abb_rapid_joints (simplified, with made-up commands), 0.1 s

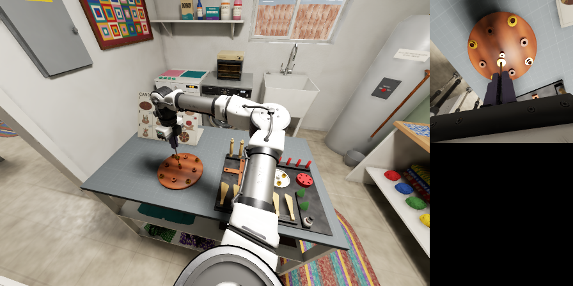R joints 14 108 -91 94 -72 88 4, 682 298 1010, 0 0 -100, 97 -26 0, 5. Torso joints 646. Base. Camera 252 18 1446, 73 16 -66, 21 -98 0
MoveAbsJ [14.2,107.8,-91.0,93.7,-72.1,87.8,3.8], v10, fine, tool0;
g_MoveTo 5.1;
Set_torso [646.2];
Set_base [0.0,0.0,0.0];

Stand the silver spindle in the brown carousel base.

MoveAbsJ [14.2,107.7,-91.1,93.7,-72.2,87.7,3.8], v10, fine, tool0;
g_MoveTo 0.0;
